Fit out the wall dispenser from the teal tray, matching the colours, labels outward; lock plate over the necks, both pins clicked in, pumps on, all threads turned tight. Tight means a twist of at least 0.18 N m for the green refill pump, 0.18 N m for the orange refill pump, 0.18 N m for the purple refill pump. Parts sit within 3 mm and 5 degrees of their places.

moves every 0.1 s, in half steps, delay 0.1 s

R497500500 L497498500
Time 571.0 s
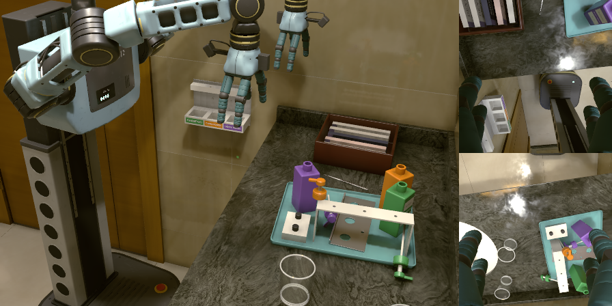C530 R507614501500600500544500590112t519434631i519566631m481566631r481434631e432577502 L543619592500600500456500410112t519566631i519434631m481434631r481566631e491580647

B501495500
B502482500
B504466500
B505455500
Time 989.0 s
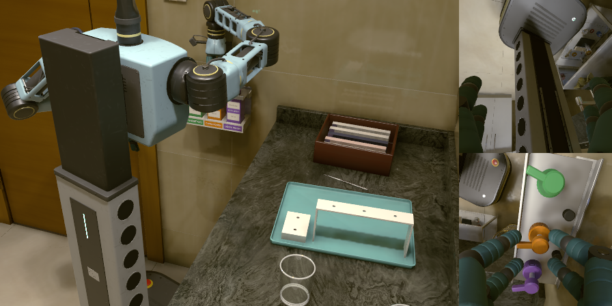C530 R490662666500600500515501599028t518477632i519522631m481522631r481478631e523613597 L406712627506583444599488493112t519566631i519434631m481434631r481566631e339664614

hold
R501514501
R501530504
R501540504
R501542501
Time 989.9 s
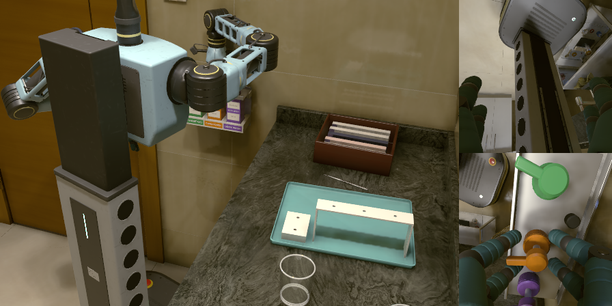C530 R490671667500600500515500599028t518477632i519522631m481522631r481478631e523618598 L406712627506583444599488493112t519566631i519434631m481434631r481566631e339664614

hold
hold
hold
Rt500505500i500494500m500494500r500506500
hold
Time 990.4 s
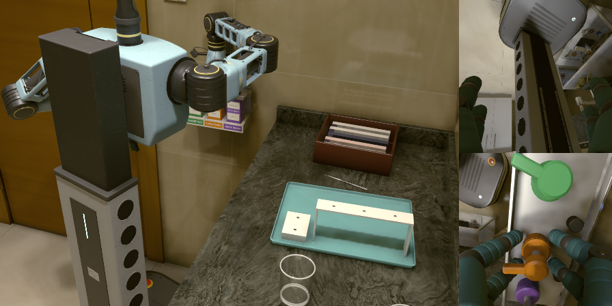C530 R490672667500600500515500599027t518479631i519522632m481522631r481478631e523619598 L406712627506583444599488493112t519566631i519434631m481434631r481566631e339664614

Rt500505500i500494500m500494500
Rt500505500i500494500m500494500r500506500
Rt500502499i500496499m500497499r500503499
Rt500505498i500491497m500491497r500509497
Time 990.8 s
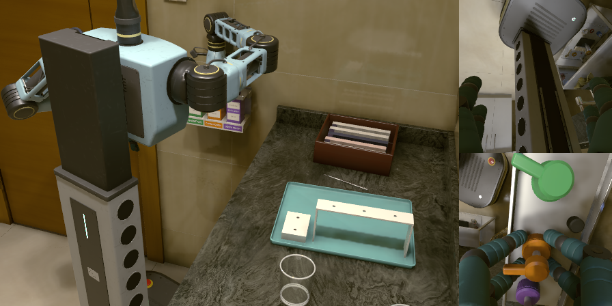C530 R490672667500600500515500599014t518485631i519515632m481515632r481485631e523619598 L406712627506583444599488493112t519566631i519434631m481434631r481566631e339664614

Rt500509496i500485493m500486493r500513494
Rt500510496i500484493m500484493r500515494
Rt500506498i500488495m500489496r500510496
hold
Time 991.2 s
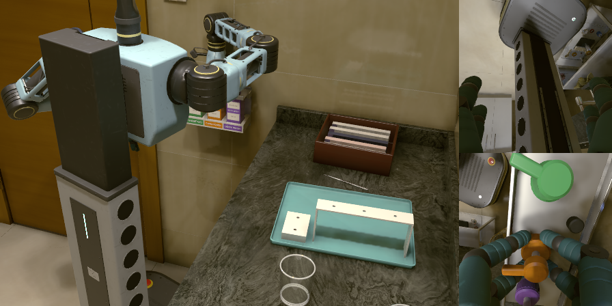C530 R490673667500600500515500599008t519488630i519512630m481511630r481489630e523619598 L406712627506583444599488493112t519566631i519434631m481434631r481566631e339664614

Rm500491496
R502498496500506500500
R502498496500512500500
R502498496500520500500
R500498497500526500500t500506498i500488495m500490496r500510496
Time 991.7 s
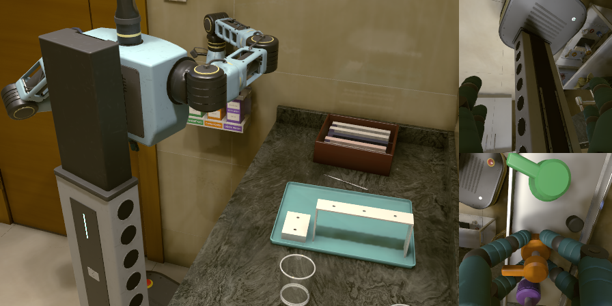C530 R490673667500600500522501598007t519488630i519512630m481511630r481490630e523619598 L406712627506583444599488493112t519566631i519434631m481434631r481566631e339664614

R500498497500530500500t500507497i500487494m500488495r500511495
R502496496501532499500t500509496i500485493m500486493r500513493
R502496496501534499500m500485493r500514493
R502496496500534500500t499510496i500485493m500483492r500514493
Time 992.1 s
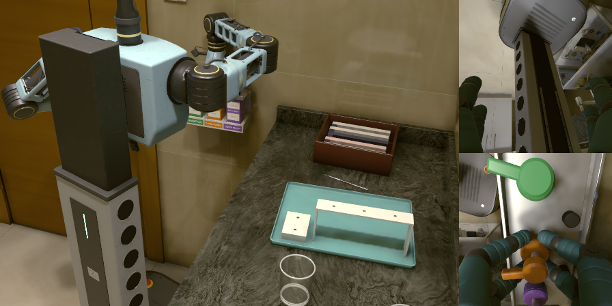C530 R490673668500600500537500593005t519489629i519510630m481511630r481491629e523619598 L406712627506583444599488493112t519566631i519434631m481434631r481566631e339664614

R502496496501534501500r500514494
R502496496501534501500
R502496496500528500500e500492497
R502496496500522500500
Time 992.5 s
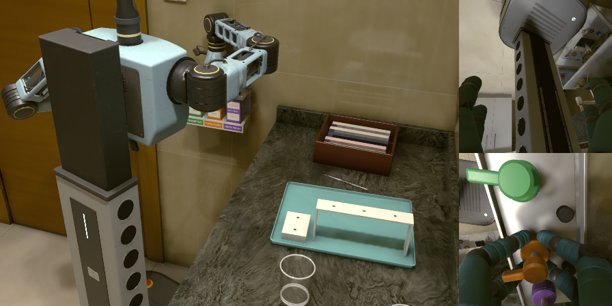C530 R490673667500600500550500587004t519489630i519509630m481511630r481492629e523619598 L406712627506583444599488493112t519566631i519434631m481434631r481566631e339664614

R500498497500498500500
hold
hold
hold
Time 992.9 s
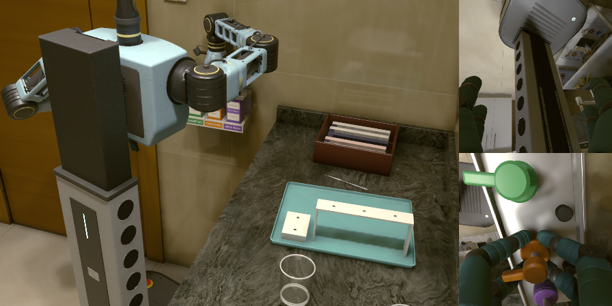C530 R490673667500600500549500587004t519489630i519509630m481511630r481491629e523618598 L406712627506583444599488493112t519566631i519434631m481434631r481566631e339664614

hold
R502498496500504500500t500509497i500488495m500486494r500511495
R502496496t500504499i500495498m500494498r500505498
Rt500499500i500501500m500501500r500499500
R502494496t500497500i500503500m500503500r500497500
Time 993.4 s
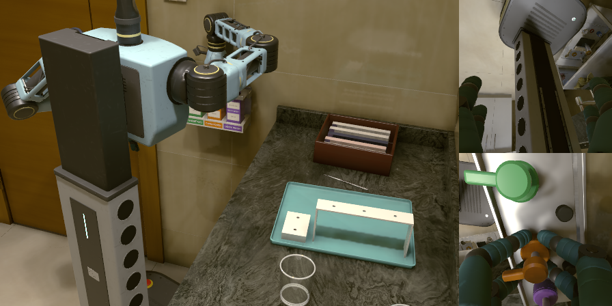C530 R490673667500600500549500587006t519488630i519510630m481512630r481491630e523618598 L406712627506583444599488493112t519566631i519434631m481434631r481566631e339664614

Rt500495500i500504500m500504500r500495500
R500494497t499488500i500514500m500512500r500486500
R500492497t499486500i500517500m500514500r500482501
R499490496501500501500t500492500i500516500m500510500r500482501
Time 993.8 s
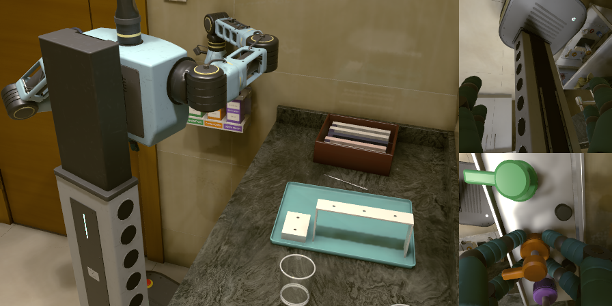C530 R490672667500600500549500587027t518477630i519521630m481521630r481480630e523618598 L406712627506583444599488493112t519566631i519434631m481434631r481566631e339664614

R500480497t500498501i500506501m500504501r500493501
R500466497i500501501
R500452497500500500500
R499444496500496500500r500501500
